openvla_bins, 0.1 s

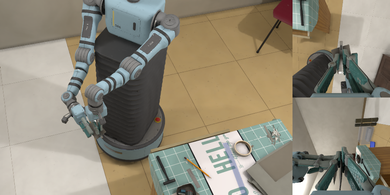R -257 160 1646, 54 66 -51, 0 61 79, 2. L -219 140 1625, -3 68 73, -89 32 -33, 7. Camera 1603, 6 -62 -78

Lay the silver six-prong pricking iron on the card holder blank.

128 128 128 128 128 128 0 127 130 130 128 128 128 0
